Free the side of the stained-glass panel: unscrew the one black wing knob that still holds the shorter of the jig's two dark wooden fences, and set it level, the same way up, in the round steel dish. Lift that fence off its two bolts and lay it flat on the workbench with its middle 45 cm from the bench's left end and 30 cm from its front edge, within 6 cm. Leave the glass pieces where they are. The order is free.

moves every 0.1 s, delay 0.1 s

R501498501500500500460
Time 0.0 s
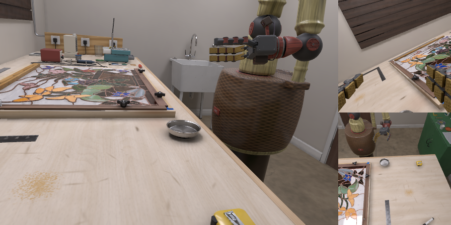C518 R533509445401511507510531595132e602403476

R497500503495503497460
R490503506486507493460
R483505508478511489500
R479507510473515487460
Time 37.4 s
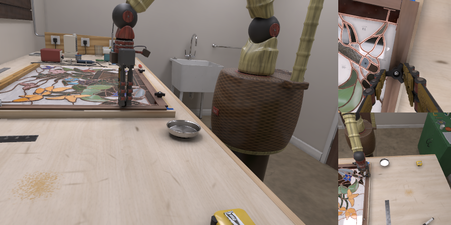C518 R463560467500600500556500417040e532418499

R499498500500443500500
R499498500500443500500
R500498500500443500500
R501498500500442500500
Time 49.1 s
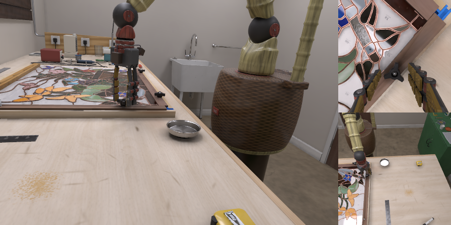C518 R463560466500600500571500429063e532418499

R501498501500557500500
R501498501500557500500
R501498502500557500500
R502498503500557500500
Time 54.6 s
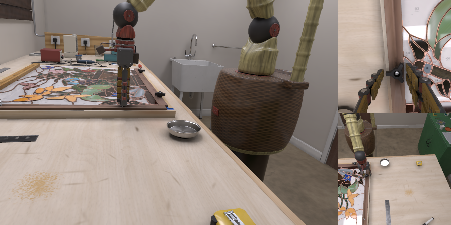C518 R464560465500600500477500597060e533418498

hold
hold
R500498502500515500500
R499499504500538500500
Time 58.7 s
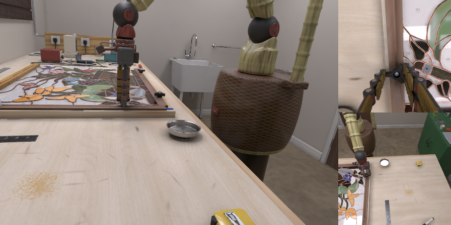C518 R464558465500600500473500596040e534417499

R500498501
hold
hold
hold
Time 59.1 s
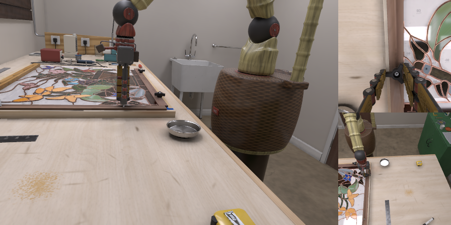C518 R463558465500600500473500596040e533417499

R501497501
R501495501
R501493501
R501492501
R501492501
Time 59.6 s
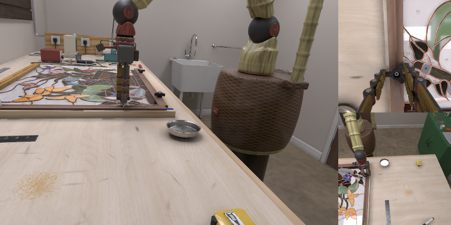C518 R463557465500600500474500596040e534417499

R500492501
R500493501
R500495501500500500500
hold
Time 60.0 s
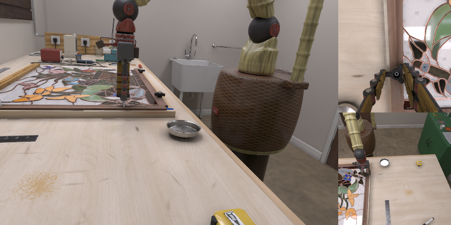C518 R463555465500600500474500596040e535415499

hold
R501492502
R503485501500501500500
R510482496500505500500
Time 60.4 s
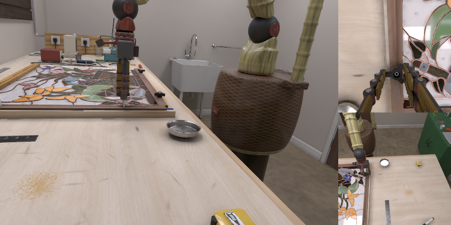C518 R463553465500600500474500597040e535415500

R519486490500511500500
R529493483500518500500
R537499478500523500500
R542502475500527499500
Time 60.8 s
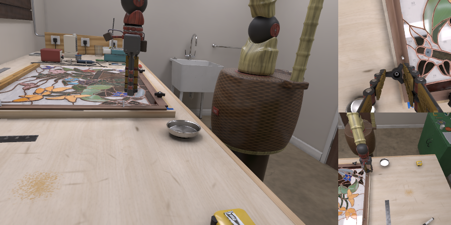C518 R475549459499600500498500600040e543409498

R544502474500529499500
R545503474500529499500
R544502474499528500500
R543502475499528500500
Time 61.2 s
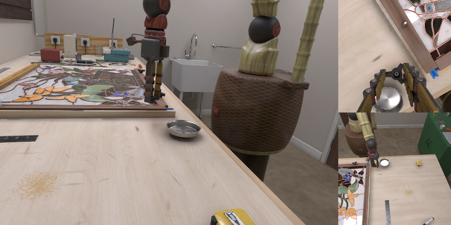C518 R493551448499600500539500592040e552406493

R541502476499527499500
R537502478499524499500
R533503481499521499500
R529504484500519499500
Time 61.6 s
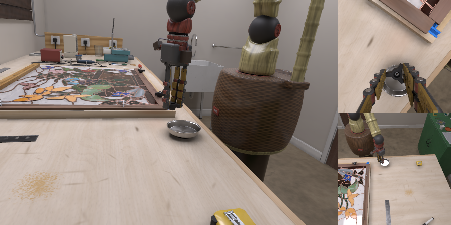C518 R508552439499600500566501575040e558405489

R524506487500516499500
R516509491499510500500
R509512495499506500500
R504512499
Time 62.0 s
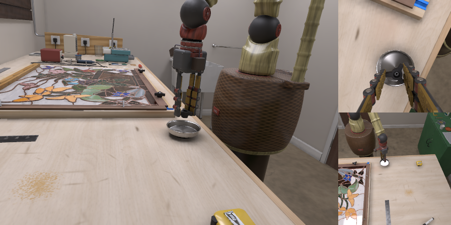C518 R517556434500600500580500561040e562406486

R502509501
R501504502
R501500501
hold
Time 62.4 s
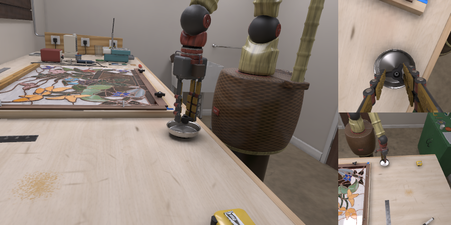C518 R517560434500600500581500559040e561408484

hold
hold
R501500501
R501503500
R501504499
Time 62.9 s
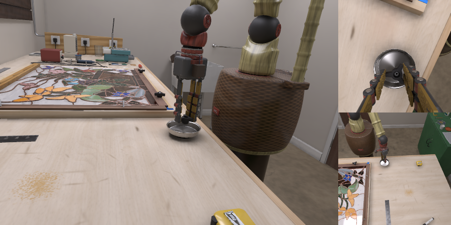C518 R517560434500600500580500559040e560409483

R501504499
R502504500
R502504500
R501503500
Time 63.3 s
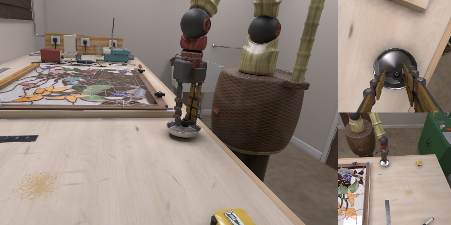C518 R518563433500600500580500559040e560410482

R500503500
R500504501
R501504501
R501504501
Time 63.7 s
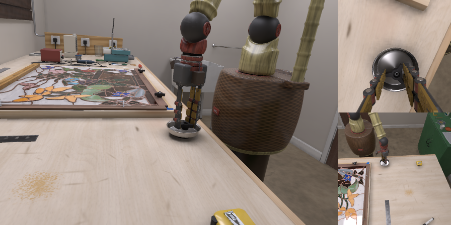C518 R518565433500600500580500559040e559412481

R501503501
R501504502
R501498501
hold
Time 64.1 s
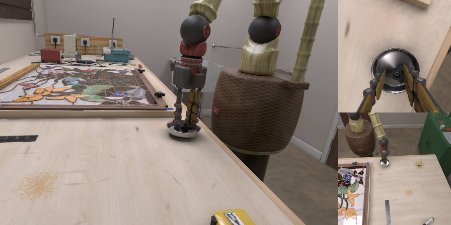C518 R518566433500600500580500559040e558413480

hold
hold
R501498502
hold
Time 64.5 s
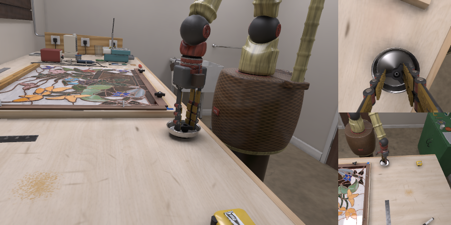C518 R518566433500600500580500559040e559412480

R501498502500500500510
hold
hold
hold
hold
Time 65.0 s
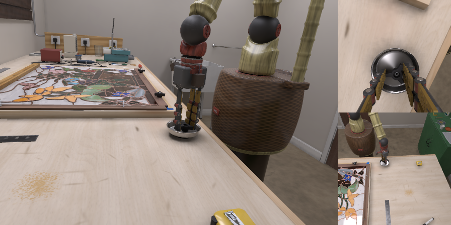C518 R518566433500600500580500559041e558412480

hold
hold
hold
R500492501
R500478501
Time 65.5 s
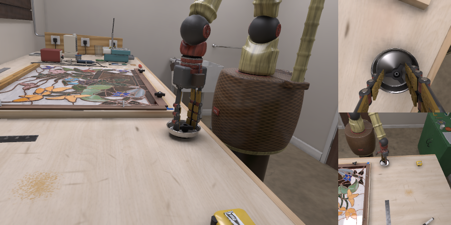C518 R518566433500600500580500559050e558412480

R496465502498503502500
R486460505493510506500
R475466508488517510500
R467477509485521512500
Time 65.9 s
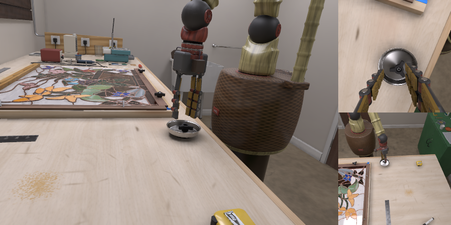C518 R515555433496600496584506554050e563405487

R464486510483523513500
R463490509482522513500
R466490508482521512500
R470491508484519510500
